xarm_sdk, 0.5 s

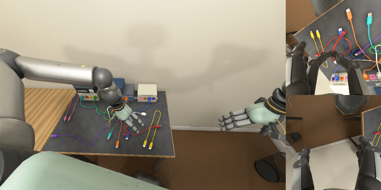R 424 -330 275, 0 0 -100, 0 100 0, 126, tips 0 -75 145, 23 74 147, 0 74 147, -23 74 147. L 389 170 145, 1 -22 -97, 30 93 -21, 0, tips 0 5 145, 23 -78 145, 0 -7 147, -23 -79 145. Base. Camera 131 20 700, 64 17 -75, 25 -97 0
right.set_servo_cartesian([423.9, -330.4, 275.4, -180.0, -0.1, 180.0])
right.set_gripper_position(850)
right.move_thumb(0.0, -75.3, 145.1)
right.move_index(23.0, 73.7, 146.7)
right.move_middle(0.0, 73.7, 146.7)
right.move_ring(-23.0, 73.7, 146.7)
left.set_servo_cartesian([389.0, 169.6, 145.0, -167.7, 4.2, 162.8])
left.set_gripper_position(0)
left.move_thumb(0.0, 5.4, 145.2)
left.move_index(23.0, -78.0, 145.4)
left.move_middle(0.0, -6.8, 147.2)
left.move_ring(-23.0, -79.1, 144.9)
base.move(0.0, 0.0, 0.0)

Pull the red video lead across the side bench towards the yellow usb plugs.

right.set_servo_cartesian([424.0, -330.5, 275.4, -179.9, -0.1, 180.0])
right.move_index(23.0, 73.6, 146.8)
right.move_middle(0.0, 73.6, 146.8)
right.move_ring(-23.0, 73.6, 146.8)
left.set_servo_cartesian([361.6, 121.7, 132.8, -158.3, 3.8, 194.0])
left.set_gripper_position(2)
left.move_thumb(0.0, -4.3, 140.7)
left.move_index(23.0, -78.5, 144.7)
left.move_middle(0.0, 9.3, 140.0)
left.move_ring(-23.0, -79.0, 145.0)
base.move(-0.1, -0.1, 0.0)
